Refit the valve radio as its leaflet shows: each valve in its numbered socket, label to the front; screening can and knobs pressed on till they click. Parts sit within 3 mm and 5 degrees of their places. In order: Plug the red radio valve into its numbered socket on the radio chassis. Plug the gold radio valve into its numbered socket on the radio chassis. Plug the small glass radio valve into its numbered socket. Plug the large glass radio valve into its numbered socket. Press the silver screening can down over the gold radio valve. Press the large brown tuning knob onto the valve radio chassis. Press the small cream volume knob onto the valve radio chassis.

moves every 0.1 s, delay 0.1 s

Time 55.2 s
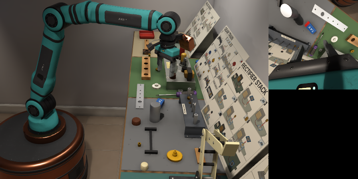C531 R533653544500600500433500574067

R475508436500476501500
R476510439499476501500
R478513444499477500500
R483521459499481500500
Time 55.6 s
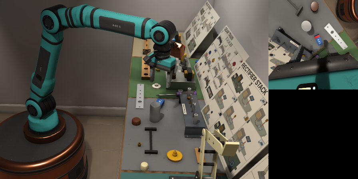C531 R525656523500600500415500553070

R489528475500486500500
R495528489499491500500
R498521497499495500500
R498511500499497500500
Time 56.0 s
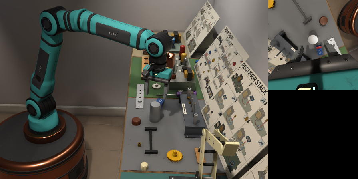C531 R522665514500600500408500539070

hold
hold
hold
hold
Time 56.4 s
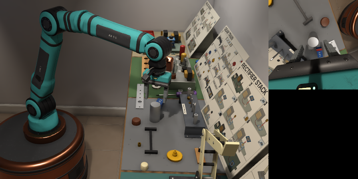C531 R522667514500600500407500537070

R499503500
R499509500
R499520500
R499528500
R499531501
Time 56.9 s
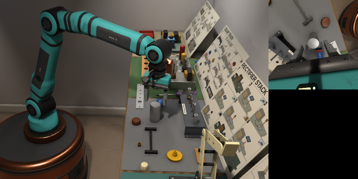C531 R522672514500600500407500538070

R499528501
R499521501
R499514501500500500460
R499507500500500500460
